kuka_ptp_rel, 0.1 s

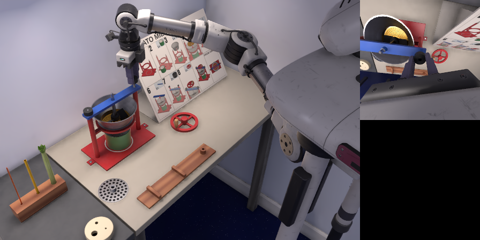R joints 16 104 -81 70 -79 103 -158, 804 211 1066, 0 0 -100, 57 -82 0, 28. Torso joints 627. Base. Camera -165 674 1802, 62 -42 -66, -56 -83 0

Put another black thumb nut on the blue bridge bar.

PTP_REL {A1 0.16, A2 -0.31, A3 -0.19, A4 0.33, A5 -0.17, A6 -0.32, A7 0.08}
GRIP(1.1)
